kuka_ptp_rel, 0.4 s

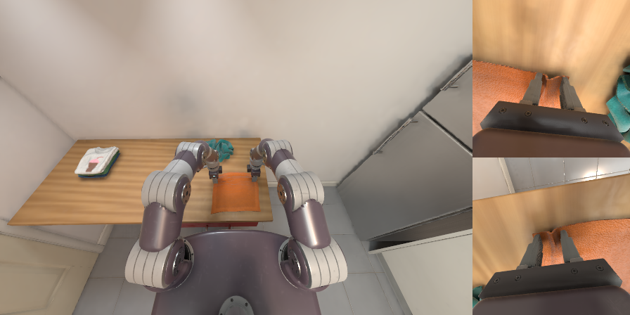R joints -10 64 27 57 0 33 -83, 527 -109 816, -1 0 -100, -100 -5 1, 37. L joints -8 57 39 52 0 32 -80, 515 127 816, -1 0 -100, 100 5 -1, 37. Torso joints 795. Base. Head 0 52. Camera 18 0 1664, 62 0 -79, 0 -100 0

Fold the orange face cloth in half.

R: PTP_REL {A1 -0.07, A2 -0.73, A3 0.74, A4 0.92, A5 -0.45, A6 -1.14, A7 0.53}
R: GRIP(27.3)
L: PTP_REL {A1 -0.04, A2 -0.44, A3 0.38, A4 0.46, A5 0.13, A6 -0.22, A7 -0.09}
L: GRIP(27.9)
